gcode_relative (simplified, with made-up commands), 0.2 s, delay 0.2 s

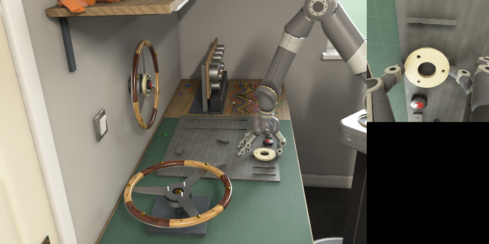R 242 -367 31, 1 -1 -100, 70 -71 2, 89, tips 0 -60 176, 30 108 170, 0 53 178, -30 111 168. Base. Camera 1325 634 879, -50 -75 -43, -81 58 -6

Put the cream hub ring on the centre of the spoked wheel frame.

G91 G1 X0.0 Y-0.1 Z5.8 A0.0 B0.0 C0.0 S75.0
M100 (index) 0.0 -1.2 1.7
M100 (ring) 0.0 -2.8 1.2
